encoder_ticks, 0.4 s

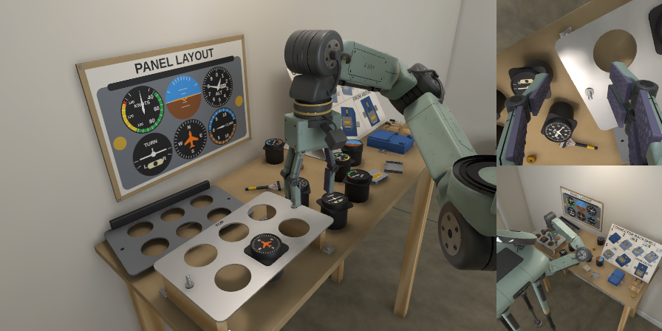R joints 54 109 -50 126 -49 107 -68, 497 83 130, 0 1 -100, 44 90 1, 65. Torso joints 566. Base. Camera 198 537 459, 64 -63 -45, -72 -69 -7
2658,3290,1481,3476,1488,3270,1273,65,566,0,0,2048

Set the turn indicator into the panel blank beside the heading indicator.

2867,3278,1476,3525,1489,3251,1098,65,565,0,0,2048
